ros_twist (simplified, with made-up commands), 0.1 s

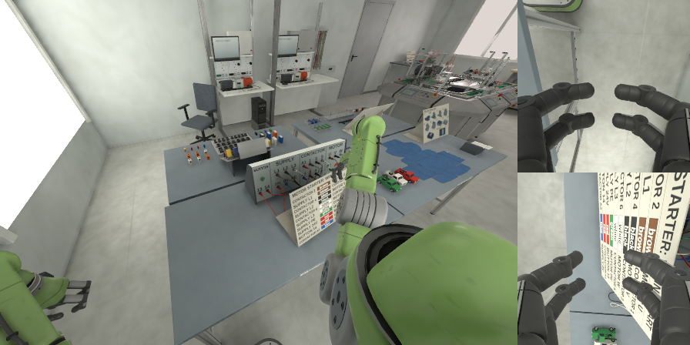R 437 -606 1170, 0 0 -100, 99 12 0, 46, tips 18 -31 146, 18 31 146, -18 31 146, -18 -31 147. L 469 400 1056, 0 0 -100, 0 100 0, 20, tips 18 18 130, 18 -18 131, -18 -17 130, -18 18 130. Base. Head -26 40. Camera 110 -38 1686, 69 -33 -65, -43 -90 0

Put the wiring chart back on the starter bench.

finished: true
